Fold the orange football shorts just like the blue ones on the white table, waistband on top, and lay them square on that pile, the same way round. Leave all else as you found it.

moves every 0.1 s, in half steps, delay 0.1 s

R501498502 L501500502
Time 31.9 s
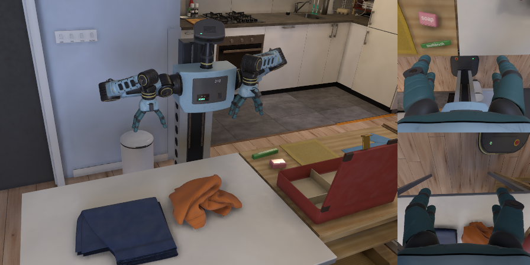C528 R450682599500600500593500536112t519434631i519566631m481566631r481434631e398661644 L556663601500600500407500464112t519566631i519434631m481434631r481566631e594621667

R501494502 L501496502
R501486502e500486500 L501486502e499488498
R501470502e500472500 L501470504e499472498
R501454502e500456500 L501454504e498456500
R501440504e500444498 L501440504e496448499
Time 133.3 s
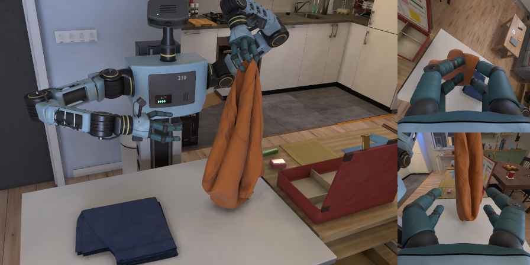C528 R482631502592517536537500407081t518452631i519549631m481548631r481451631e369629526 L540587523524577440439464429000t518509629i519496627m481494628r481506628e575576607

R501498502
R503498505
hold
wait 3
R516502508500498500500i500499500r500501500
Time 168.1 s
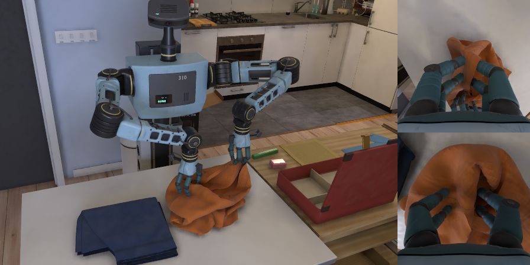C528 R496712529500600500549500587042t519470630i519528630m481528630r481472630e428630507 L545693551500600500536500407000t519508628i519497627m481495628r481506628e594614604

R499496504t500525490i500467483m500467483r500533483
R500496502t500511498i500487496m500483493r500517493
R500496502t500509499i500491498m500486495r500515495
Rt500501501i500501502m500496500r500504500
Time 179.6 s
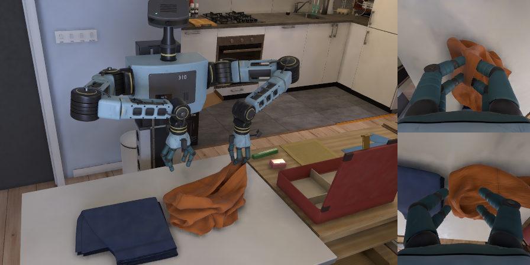C528 R486683527500600500586500552052t518466631i519534631m481534631r481466631e413617506 L545693551500600500536500407000t519508628i519497627m481495628r481507629e594613604

R528508489500532500500t500501500i500498500m500498500r500502500
R537512483500544500500i500499500m500499500r500501500
R542514482500550500500
R540516481500550500500t500501500
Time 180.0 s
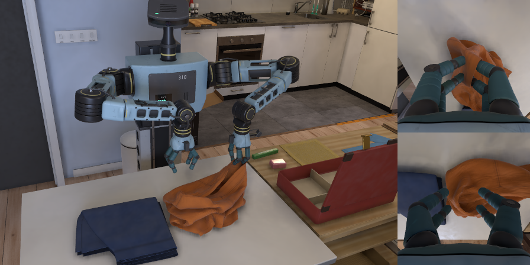C528 R490684526500600500593500537050t518467631i519533631m481533631r481467631e416618506 L545693551500600500536500407000t519508628i519497627m481495628r481507629e594613604

R537516483498552500500i500499500m500499500r500501500e537504501
R535518484498550500500t500504499i500493499m500493499r500507499e532502502
R533518484499552498500t500501500i500499500m500499500r500501500
R531520483499550498500t500504500i500494499m500494499r500506499
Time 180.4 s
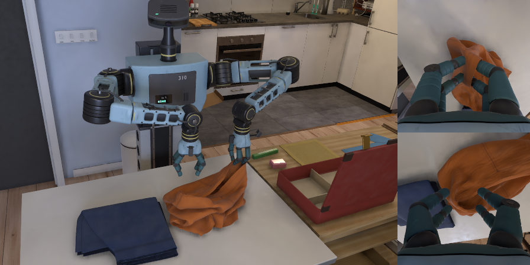C528 R496687523499600500600501509046t518469631i519530631m481530631r481470631e423619506 L545693551500600500536500407000t519508628i519497627m481495628r481507629e594614604

R529520485500550498500t500500501i500501500m500502500r500498500
R526520486500550500500
R524522488500552500500m500502500r500498500
R522522487498552500500m500501501r500499501
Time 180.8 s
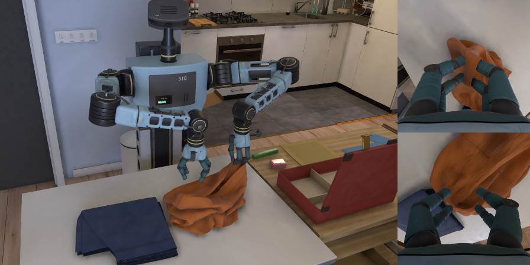C528 R502691520499600501598501481044t518469631i519530631m481530631r481470631e427621506 L545693551500600500536500407000t519508628i519497627m481495628r481507629e594614604

R519524488498552500500t500501499i500499500m500499500r500501500
R517524490498550500500i500500501
R515524491498550500500t500501500i500499500m500499500r500501500
R510524492499550498500e514510502
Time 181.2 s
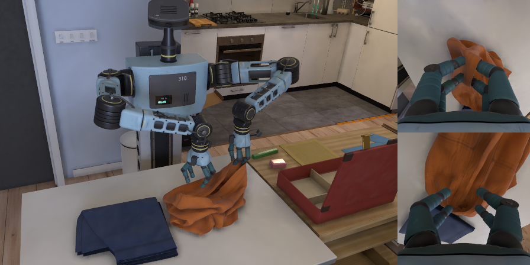C528 R505695518499600500589501454044t518470631i519530631m481530631r481470631e431623507 L545693551500600500536500407000t519508628i519497627m481495628r481507629e594614604

R508524492499550498500e512508501
R505526495500550498500t500504499i500493499m500494499r500506499
R503526495500548500500t500501500i500499500m500499500r500501500
R501528496500536500500
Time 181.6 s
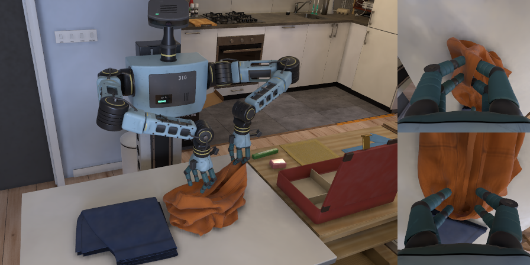C528 R507699517500600500572500431039t518472631i519527631m481528631r481472631e433625507 L545693551500600500536500407000t519508628i519497627m481495628r481507629e594614604

R499530498
R497534497i500502500
R494536499
R494536499
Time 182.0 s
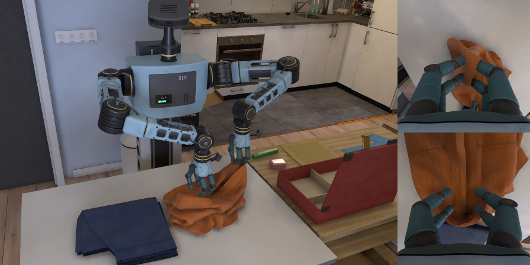C528 R507704516499600500563501422041t518471631i519528631m481528631r481472631e434628508 L545693551500600500536500407000t519508628i519497627m481495628r481507629e594614604

R492536498
R493534496
R491528496
R489522495
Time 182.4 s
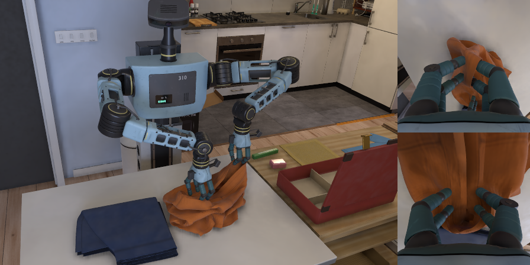C528 R506710515500600500563501422041t518471631i519529631m481528631r481472631e434631508 L545693551500600500536500407000t519508628i519497627m481495628r481507629e594614604

R486516492
R481512487
R477510484e486498497
R474508481
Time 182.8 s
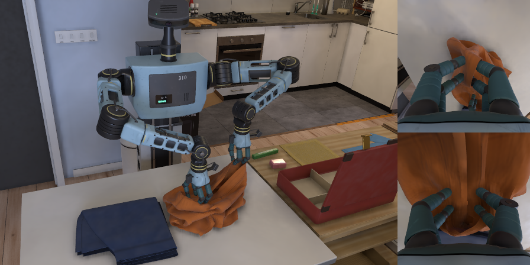C528 R504713514500600500563500422041t518471631i519529631m481528631r481472631e433632508 L545693551500600500536500407000t519508628i519497627m481495628r481507629e594614604

R474506481m500501500
R479504486
hold
R492500498m500501501
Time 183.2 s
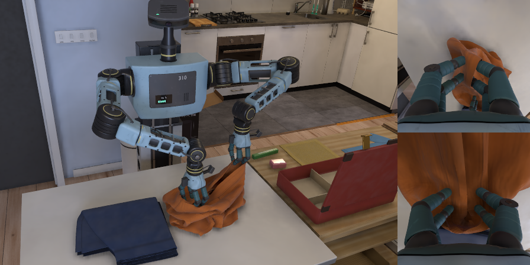C528 R501714511500600500563500422041t518471631i519529631m481529631r481472631e430632507 L545693551500600500536500407000t519508628i519497627m481495628r481507629e594614604

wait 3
Rr500499500
R496500499r500499501
hold
hold
R498500500m500499499r500499500
hold
Rt500498500i500501500m500501499r500498500
R495496497
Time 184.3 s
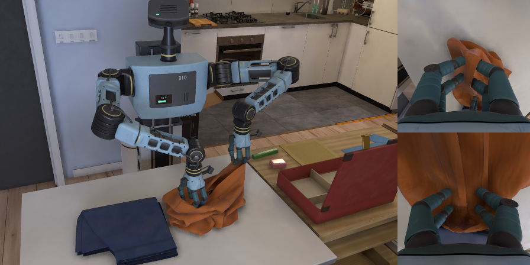C528 R501714510500600500563500422041t518471631i519529631m481529631r481471631e429632507 L545693551500600500536500407000t519508628i519497627m481495628r481507629e594614604

R489492493t500497500i500502500m500503500r500497500
R486490490m500503500
R486492490i500502500m500503500r500497499
R486496490m500503500
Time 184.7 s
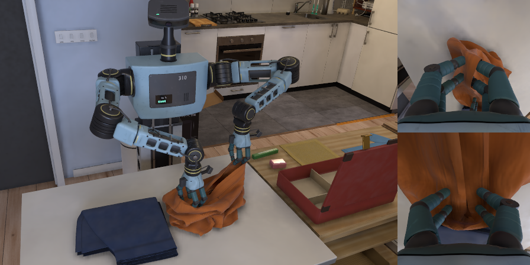C528 R499713509500600500563500422046t518469631i519530631m481531631r481468631e428631507 L545693551500600500536500407000t519508628i519497627m481495628r481507629e594614604

R484498490t500499500i500502501m500503501
R484502490i500502500
R486506490
R489508493m500501500r500500501
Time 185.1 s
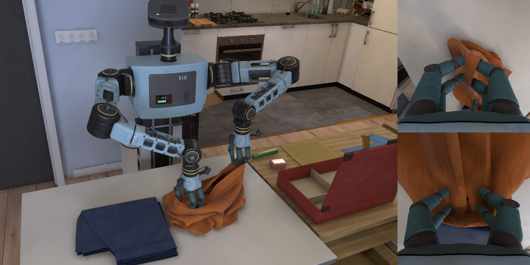C528 R497713507500600500563500422048t518468631i519532631m481534631r481467631e426631506 L545693551500600500536500407000t519508628i519497627m481495628r481507629e594614604

R493510496
R496512499
R498516501
Rm500499500
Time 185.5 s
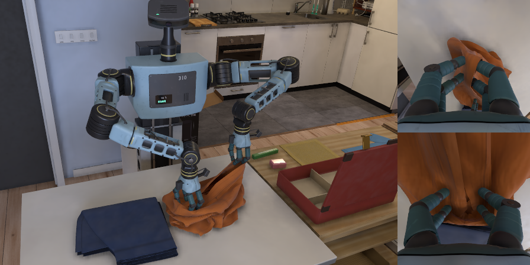C528 R497714507500600500563500422049t518468631i519533631m481534631r481467631e425632506 L545693551500600500536500407000t519508628i519497627m481495628r481507629e594614604

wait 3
Ri500500501
Rr500501500
Rt501500500
hold
Rm500499500
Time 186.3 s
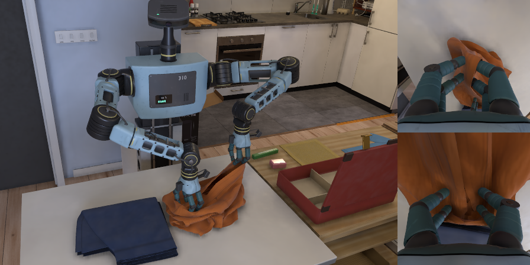C528 R497716507500600500563500422049t519468631i519532631m481533631r481468631e425633506 L545693551500600500536500407000t519508628i519497627m481495628r481507629e594614604

hold
Rr500499500
hold
Rt499500500r500499499
Ri500500499
Rt499503500i500495499m500496499r500504499
Rt500508498i500487497m500487497r500513498
Rt500514497i500479495m500479495r500521496
Rr500519496
Rt500508499i500488498m500488498r500512498
R498500500i500496500m500496500r500504500
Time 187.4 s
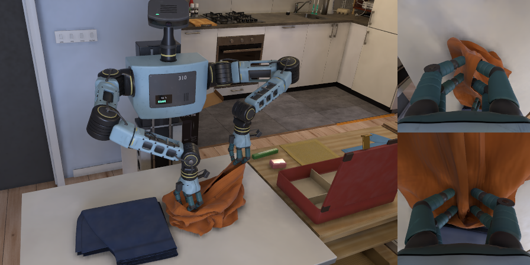C528 R497716507500600500563500422021t519479629i519517628m481517628r481483628e425633506 L545693551500600500536500407000t519508628i519497627m481495628r481507629e594614604

R498498500t500501501i500500501m500500501r500500501
Rt500497502i500505502m500505502r500495502
Rt500493502i500511503m500510503r500490503
Rt500492502i500513503m500512503r500488503
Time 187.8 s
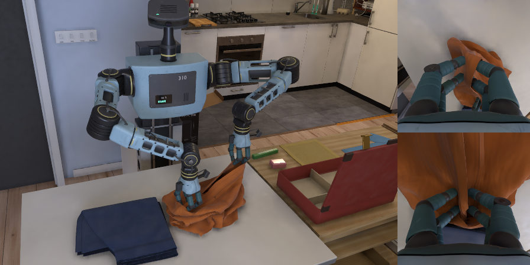C528 R497716507500600500563500422018t519481630i519515628m481515629r481484629e425633506 L545693551500600500536500407000t519508628i519497627m481495628r481507629e594614604

Rt500493501i500512502m500511502r500489502
Rt500495501i500510502m500509502r500491501
Ri500507501m500507501
Rt500498500i500505501r500495500
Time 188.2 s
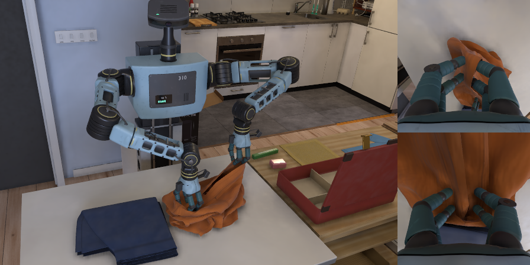C528 R497715506500600500563500422038t519473631i519527631m481527631r481473631e425632506 L545693551500600500536500407000t519508628i519497627m481495628r481507629e594614604

Rt500503499i500496499m500495499r500505499
Rt500512497i500482495m500482495r500518495
Rt500520494i500469489m500469489r500531489
Rt500523492i500466485m500466485r500533485
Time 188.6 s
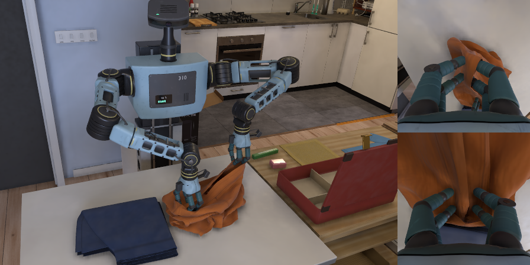C528 R497715506500600500563500422025t519479630i519520629m481520630r481481629e425632506 L545693551500600500536500407000t519508628i519497627m481495628r481507629e594614604

Rt500516494i500477490m500477490r500523490
R498498500t500506500i500493499m500489497r500511497
Rt500504500i500495500m500491498r500509498
Rt500500501i500502502m500498500r500501500
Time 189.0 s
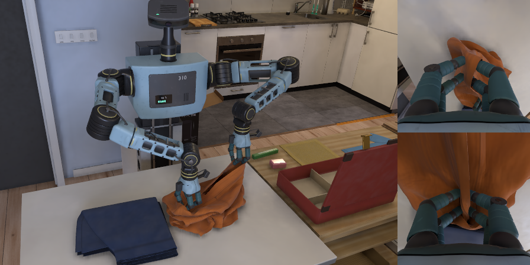C528 R497715506500600500563500422000t519489628i519506626m481509627r481492627e425632506 L545693551500600500536500407000t519508628i519497627m481495628r481507629e594614604

Rt500493502i500511504m500507502r500492503
Rt500491503i500514505m500511503r500489504
Rt500491502i500515504m500512503r500488503
Rt500495502i500512503m500510503r500490503
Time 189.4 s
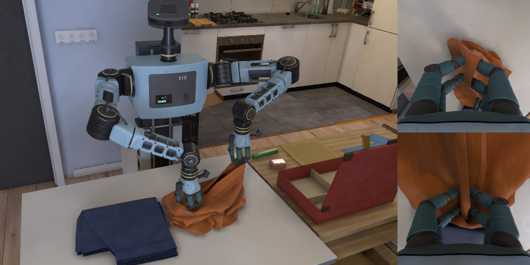C528 R497715506500600500563500422016t519482630i519514630m481515630r481485630e425632506 L545693551500600500536500407000t519508628i519497627m481495628r481507629e594614604

Rt500501501i500507502m500505502r500495502
Rt500503499i500496499m500497499r500504499
Rt500509497i500484495m500485495r500516495
Rt500513494i500476490m500477491r500524490
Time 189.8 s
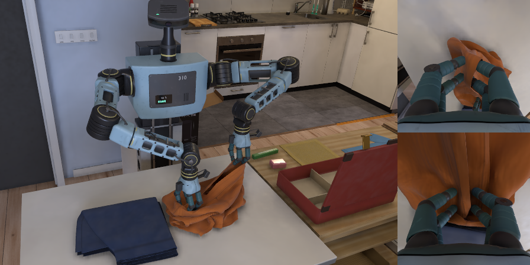C528 R497715506500600500563500422022t519482631i519520631m481519631r481481631e425632506 L545693551500600500536500407000t519508628i519497627m481495628r481507629e594614604

Rt500516493i500473487m500474488r500526487
R498498501i500481491m500481491r500519491
Rt500512495i500482491m500479489r500521489
Ri500482490
Rt500515493i500478487m500476486r500524485
Rt500521489i500471480m500468478r500532478
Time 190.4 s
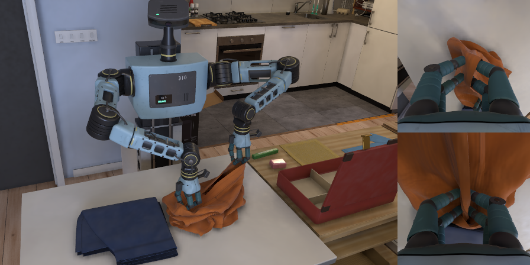C528 R497715506500600500563500422000t519489628i519505627m481508628r481492628e425632506 L545693551500600500536500407000t519508628i519497627m481495628r481507629e594614604

Rt500522488i500470478m500468477r500533476
Rm500467476
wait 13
R498486500
R498472500
R496460499
R496456501
R496456501e490472498
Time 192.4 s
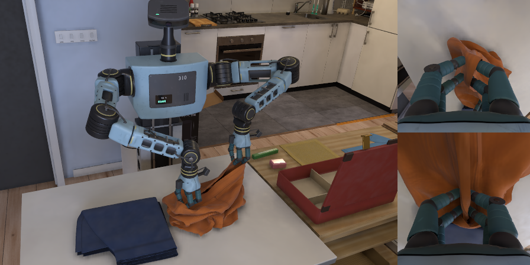C528 R497712506500600500563500422000t519490628i519505627m481508628r481492628e424631506 L545693551500600500536500407000t519508628i519497627m481495628r481507629e594614604

R496456501
R496456501
R496454501
R496456501
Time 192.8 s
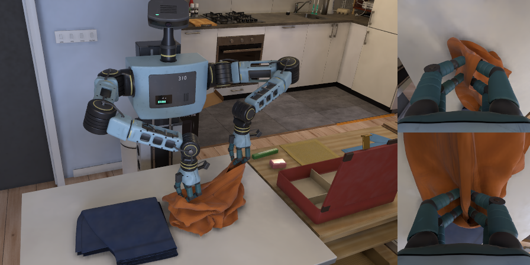C528 R496705506500600500563500422000t519490628i519505627m481508628r481492628e423627506 L545693551500600500536500407000t519508628i519497627m481495628r481507629e594614604

R496454499
R496456499
R496456501
R496456501
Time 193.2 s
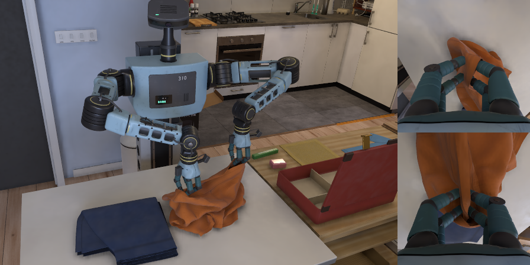C528 R496698506500600500563500422000t519490628i519505627m481508628r481492628e421624506 L545693551500600500536500407000t519508628i519497627m481495628r481507629e594614604

R496458501
R496468501
hold
hold
